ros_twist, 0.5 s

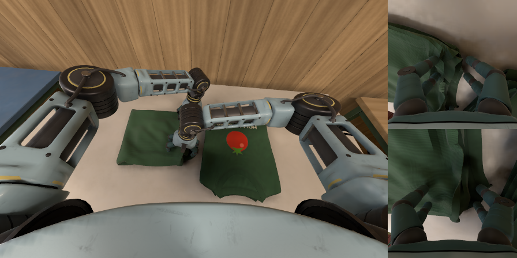R 342 52 32, 3 21 -98, -13 -97 -21, 84, tips 19 -50 131, 19 50 131, -19 51 131, -19 -50 131. L 500 26 24, -3 19 -98, 18 -96 -19, 46, tips 19 31 131, 19 -31 131, -19 -31 131, -19 31 131. Base. Head 0 58. Camera 123 0 539, 53 0 -85, 0 -100 0

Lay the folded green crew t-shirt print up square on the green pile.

right_twist: {linear: {x: 0.000, y: 0.003, z: -0.007}, angular: {x: 0.00, y: 0.00, z: 0.00}}
right_gripper: {position: 0.085}
right_thumb: {thumb_x: 0.000, thumb_y: 0.000, thumb_z: 0.000}
right_index: {index_x: 0.000, index_y: 0.000, index_z: 0.000}
right_middle: {middle_x: 0.000, middle_y: 0.000, middle_z: 0.000}
right_ring: {ring_x: 0.000, ring_y: 0.000, ring_z: 0.000}
left_twist: {linear: {x: 0.000, y: 0.002, z: -0.007}, angular: {x: 0.00, y: 0.00, z: 0.00}}
left_gripper: {position: 0.047}
left_thumb: {thumb_x: 0.000, thumb_y: 0.000, thumb_z: 0.000}
left_index: {index_x: 0.000, index_y: 0.000, index_z: 0.000}
left_middle: {middle_x: 0.000, middle_y: 0.000, middle_z: 0.000}
left_ring: {ring_x: 0.000, ring_y: 0.000, ring_z: 0.000}
cmd_vel: {linear: {x: 0.000, y: 0.000}, angular: {z: 0.000}}
head: {pan: 0.00, tilt: 0.00}
